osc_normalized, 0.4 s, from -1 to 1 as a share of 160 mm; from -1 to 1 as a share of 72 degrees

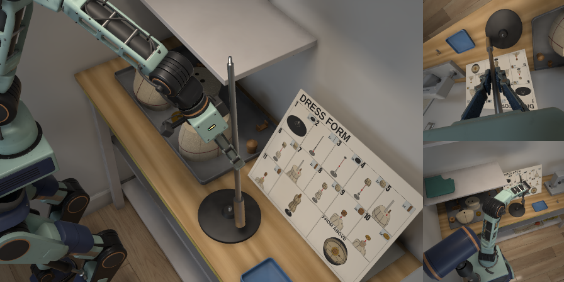R 420 -441 258, 37 -30 -88, 19 95 -24, 13. Base. Camera -49 -1024 1168, 38 54 -75, 83 -56 1

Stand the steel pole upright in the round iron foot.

[0.012, 0.069, 0.034, 0.156, -0.075, -0.040, 0.99, 0.000, 0.000, 0.000]
